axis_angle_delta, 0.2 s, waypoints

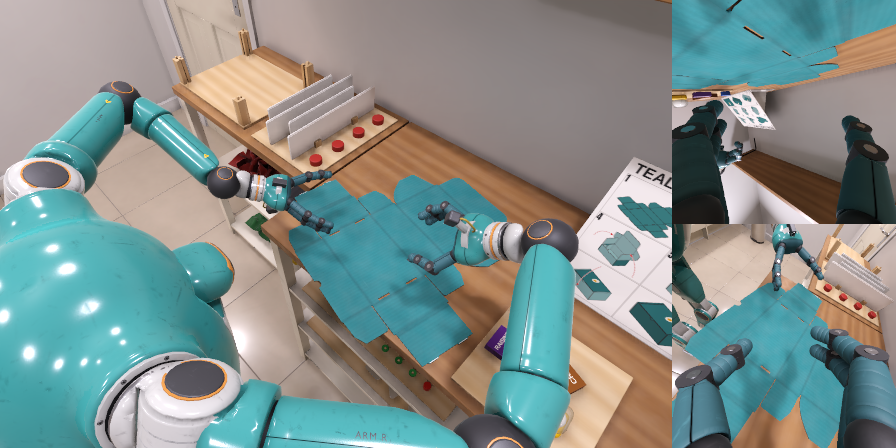R 500 -203 1050, -7 81 -58, 86 35 38, 64, tips 0 -44 145, 12 37 146, -12 37 146. L 489 61 965, 72 -61 -33, 68 71 17, 126, tips 0 75 145, 12 -74 147, -12 -74 147. Base. Camera 74 -447 1646, 42 49 -76, 72 -69 -4

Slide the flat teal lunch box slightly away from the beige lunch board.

right position: 1.9 -0.8 -1.8; rotation: 0.60 0.44 -0.67 6.7; gripper: 5.5; thumb: 0.0 0.5 0.0; index: 0.0 -0.5 0.0; middle: 0.0 -0.5 0.0
left position: 1.0 -2.5 -1.7; rotation: 0.27 0.75 0.60 13.3
base: 0.0 0.0 0.0
